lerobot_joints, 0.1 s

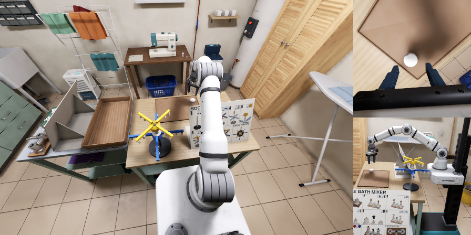R joints 10 57 62 1 63 33, 747 -115 125, -1 1 -100, 68 74 0, 59. Torso joints 530. Base. Head -9 51. Camera -1 138 756, 62 -10 -78, -16 -99 0
{"j1.pos": 9.7, "j2.pos": 56.5, "j3.pos": 61.6, "j4.pos": 0.6, "j5.pos": 62.6, "j6.pos": 32.6, "grip.pos": 54, "t1.pos": 530.3, "forward.pos": 0.0, "left.pos": 0.0, "turn_left.pos": 0.0, "pan.pos": -9.0, "tilt.pos": 51.1}

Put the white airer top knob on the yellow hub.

{"j1.pos": 10.2, "j2.pos": 59.6, "j3.pos": 60.5, "j4.pos": 0.1, "j5.pos": 60.0, "j6.pos": 26.4, "grip.pos": 54, "t1.pos": 530.5, "forward.pos": -0.1, "left.pos": 0.0, "turn_left.pos": 0.0, "pan.pos": -8.9, "tilt.pos": 51.0}
